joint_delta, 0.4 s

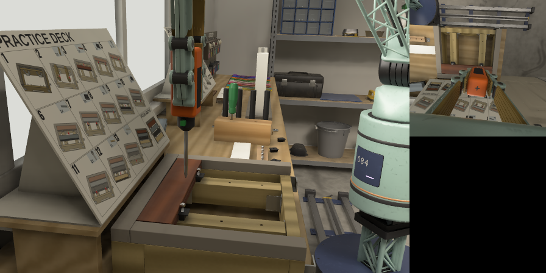R joints -24 53 42 0 87 59, 951 411 288, -2 -2 -100, 57 82 -3, 41. Torso joints 17. Base. Camera 1155 1000 388, -35 -89 -28, -93 36 3

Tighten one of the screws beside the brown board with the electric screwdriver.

R497520476502496503490 B500500500
